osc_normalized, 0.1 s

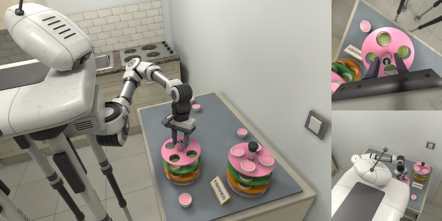R 499 -64 200, -14 -14 -98, -71 71 0, 40. Base. Camera 363 -662 808, 13 81 -58, 97 -23 -11

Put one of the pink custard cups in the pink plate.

[0.041, 0.041, 0.006, 0.000, 0.000, 0.000, 0.27, 0.000, 0.000, 0.000]
